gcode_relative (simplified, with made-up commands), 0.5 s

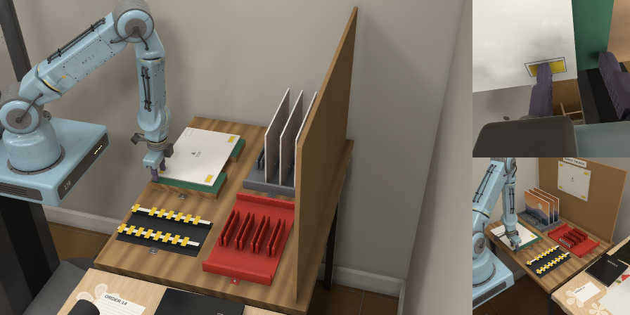R 363 197 46, 0 1 -100, 0 -100 -1, 44. Base. Camera 1089 -1114 1181, -27 75 -60, 95 31 -4

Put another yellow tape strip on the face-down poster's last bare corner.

G91 G1 X7.1 Y-77.1 Z21.9
